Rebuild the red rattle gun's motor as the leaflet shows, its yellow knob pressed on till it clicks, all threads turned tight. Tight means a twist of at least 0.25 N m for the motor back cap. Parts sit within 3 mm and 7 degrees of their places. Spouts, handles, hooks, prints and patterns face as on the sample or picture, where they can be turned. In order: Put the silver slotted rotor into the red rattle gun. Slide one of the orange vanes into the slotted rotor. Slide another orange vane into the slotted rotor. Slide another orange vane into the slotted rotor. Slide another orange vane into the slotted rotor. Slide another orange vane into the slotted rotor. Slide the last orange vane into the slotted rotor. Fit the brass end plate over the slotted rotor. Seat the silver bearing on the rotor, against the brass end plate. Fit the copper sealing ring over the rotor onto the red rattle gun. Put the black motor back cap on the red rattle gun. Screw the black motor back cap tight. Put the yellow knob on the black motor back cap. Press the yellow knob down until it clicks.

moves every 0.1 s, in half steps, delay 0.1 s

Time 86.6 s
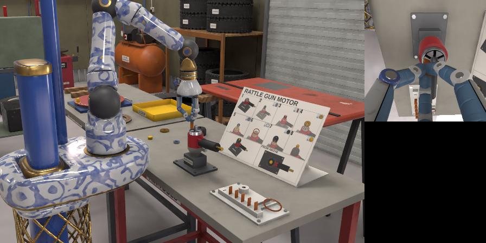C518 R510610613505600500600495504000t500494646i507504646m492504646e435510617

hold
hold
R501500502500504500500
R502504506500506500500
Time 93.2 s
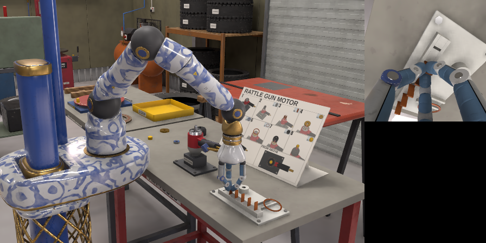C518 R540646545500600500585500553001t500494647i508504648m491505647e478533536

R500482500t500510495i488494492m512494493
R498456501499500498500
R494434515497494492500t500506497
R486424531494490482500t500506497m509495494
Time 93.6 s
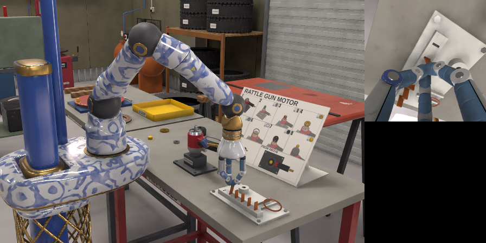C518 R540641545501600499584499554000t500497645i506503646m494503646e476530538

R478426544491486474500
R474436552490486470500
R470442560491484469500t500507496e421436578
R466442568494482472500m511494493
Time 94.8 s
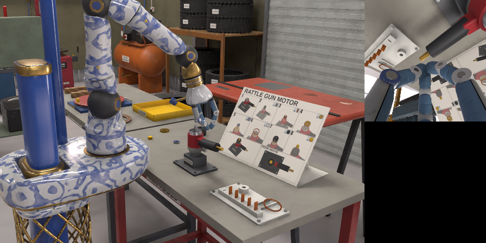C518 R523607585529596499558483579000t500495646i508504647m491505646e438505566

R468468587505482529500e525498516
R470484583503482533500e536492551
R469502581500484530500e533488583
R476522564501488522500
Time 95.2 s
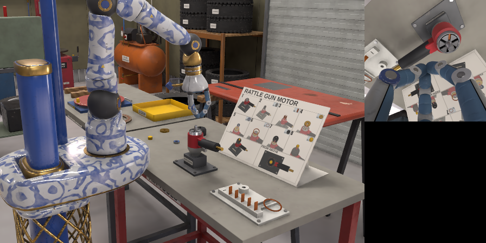C518 R516602603509600503550492586000t500495645i508505647m491505646e441505570

R490538533501492512500
R497534510
R501514502i496499498
R502502499502500499500
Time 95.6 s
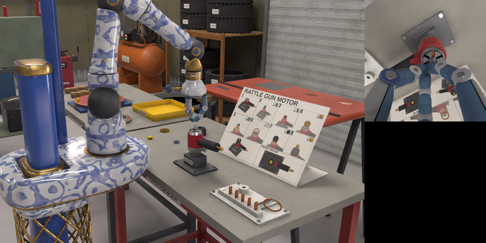C518 R513609610501600503546496589000t500495645i508505647m491505646e444504591

hold
Rt500501499
R505502486500502497500t500499500i497500499m502500499
R513508468501506494500t500492501i503503500m497503500
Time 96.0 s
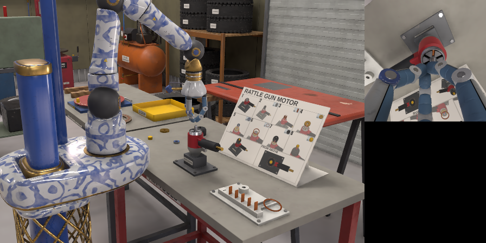C518 R513609609502600504546496589000t500495645i508505647m491505646e444504591

R522514446502510489500t500486501i509506500m492506500
R528518428501514479500t500486501i510506501m491506501e498500418
R532518420500516470500i508504500e491502396
R533516417499516466500i503502500m497501500e483504425
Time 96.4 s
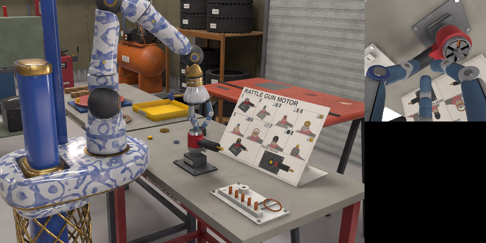C518 R518612597513599504552489584022t500481646i516510647m484510647e444504583

R531516426497518472500t500499500m499500500
R531518431497518482500
R532518433494516489500t500501500e521500517
R534520426495518494500i500499500e530506477
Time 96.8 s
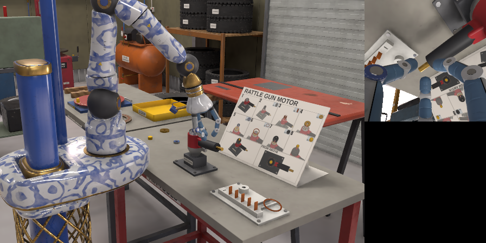C518 R524615583529596501559481579025t500479647i518511647m483510647e443504576

R537526414496522495500
R541534406498524501500
R542538410500522510500
R539542415503520520500
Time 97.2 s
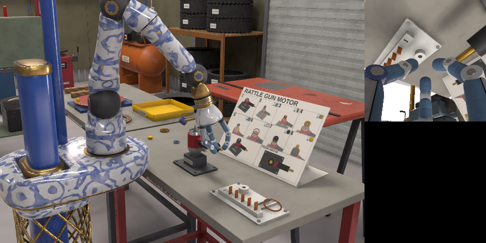C518 R533622563530595495571482568025t500480647i518510647m483510647e452507566

R534544426505518529500
R530552440507516532500
R525562451509516531500
R518564464507514522500
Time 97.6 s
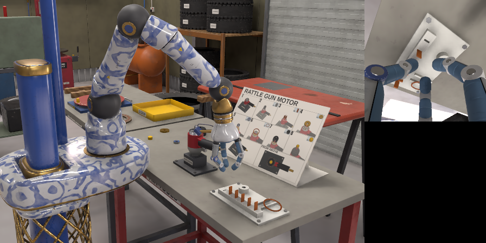C518 R539631550512599497580492560025t500480647i518510647m483510647e467519548

R508556481503510510500
R502538496500504503500e523526485
R500516500
hold
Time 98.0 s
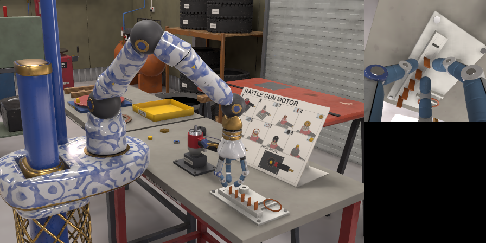C518 R540643545500600500585500553025t500480647i518510647m483510647e477529540

hold
hold
hold
R500510500t500503500i497498500m503498500
R498520501t500505500i496498500m504497500
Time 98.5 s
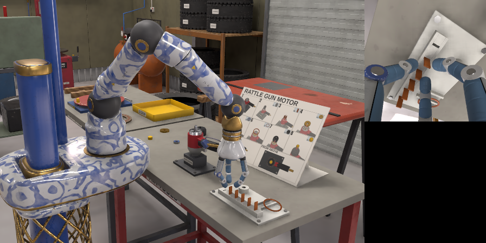C518 R541643545501600500584499554025t500480647i518510647m483510647e477529540

R498522501t500505500i495498500m504497500
R499516498t500505500i495497500m505497500
R499508498t500505500i495497500m505497500
Rt500505500i495497500m505497500
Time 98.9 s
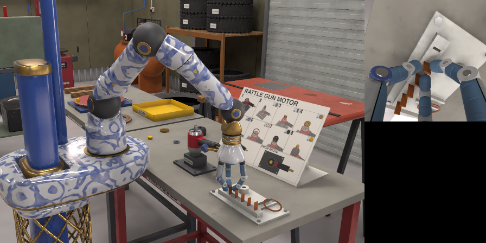C518 R540647545501600500584499554014t500485647i513508647m487507647e479531540

Rt500505500i495497500m505497500
Rt500505500i495497500m505497500
Rt500505500i495497500m505497500
Rt500502499i496498498m504498498
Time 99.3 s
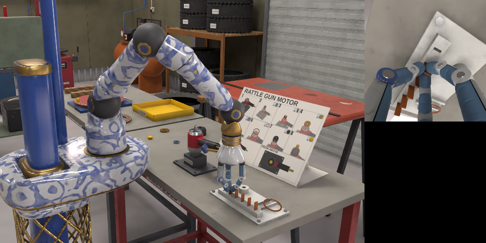C518 R540647545501600500584499554003t500491647i508505648m492505648e479531540

R500496500t500505496i492496494m508496494
R500478500t500508494i488493491m512494491
R500454503m512494492
R492434516496494491500t500507496
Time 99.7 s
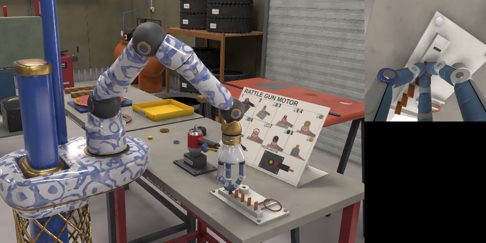C518 R540645545501600500584499554000t500493646i507504647m493504647e478530540

R484424535493488480500
R475426547489486473500
R474438552491486469500
R472442562493484470500
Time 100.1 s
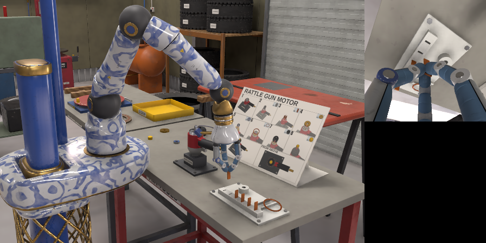C518 R538631551514599495580492559000t500493645i507503646m493503646e466517550

R466442571493482475500
R464444575496482485500e427462586
R467448573500482497500e439474594
R470460566502482503500e457484631
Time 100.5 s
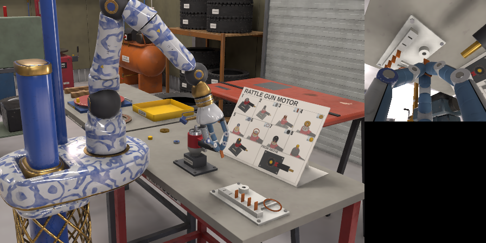C518 R532618565532594493570482569000t500493645i507503646m493503646e450506569

R474468562502484503500
R479468559504486502500
R478464560505484504500e462508582
R471460575507480510500e460510566
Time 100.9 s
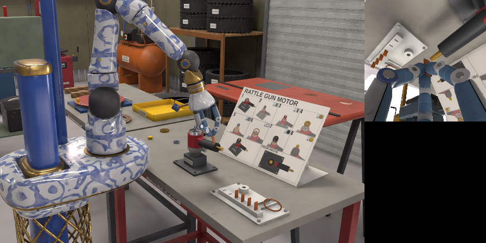C518 R526611578531595496562482576000t500493645i507503646m493503646e441505596

R467460588506480518500t500506497i488495493e466510548
R466468591506480528500e486506521
R469482584504482532500e508500497
R469500581501484532500e523496485
